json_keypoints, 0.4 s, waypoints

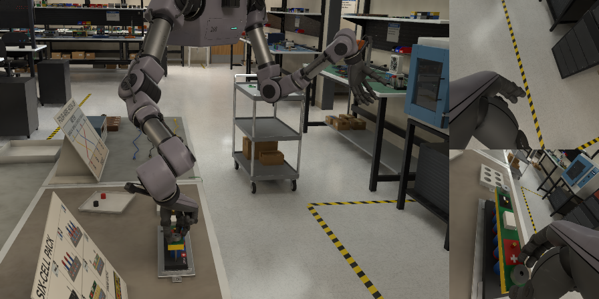R 307 -542 107, 0 0 -100, -13 99 0, 36, tips 15 22 124, 23 72 125, 5 73 125, -11 40 66, -27 38 59. L 526 349 388, 81 -4 -58, 45 -61 66, 96, tips 15 12 123, 26 -105 124, 5 -106 125, -16 -106 122, -40 -102 103. Base. Camera 1031 -1407 672, -53 80 -29, 83 56 2
{"right": {"points": [306.5, -541.6, 226.7, 310.5, -569.3, 106.7, 303.1, -513.8, 106.7], "thumb": [14.8, 21.6, 123.9], "index": [22.8, 72.2, 125.3], "middle": [5.0, 72.9, 125.2], "ring": [-11.3, 40.2, 65.9], "little": [-27.0, 37.6, 59.0]}, "left": {"points": [429.1, 353.4, 458.6, 552.2, 313.5, 426.6, 500.5, 383.9, 350.2], "thumb": [15.0, 12.0, 123.1], "index": [25.9, -105.4, 124.4], "middle": [5.0, -106.2, 125.3], "ring": [-16.1, -106.4, 121.7], "little": [-39.7, -102.1, 103.2]}, "base": [0.0, 0.0, 0.000]}

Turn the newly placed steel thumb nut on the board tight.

{"right": {"points": [306.5, -541.9, 226.6, 307.9, -559.0, 106.6, 304.8, -524.4, 106.7], "thumb": [14.8, 32.6, 123.9], "index": [21.7, 62.4, 125.3], "middle": [5.0, 63.0, 125.2], "ring": [-11.4, 40.1, 66.0], "little": [-27.0, 37.5, 58.6]}, "left": {"points": [429.0, 353.4, 458.6, 552.0, 313.4, 426.6, 500.4, 383.8, 350.2], "thumb": [15.0, 11.9, 123.1]}, "base": [0.0, 0.1, 0.000]}
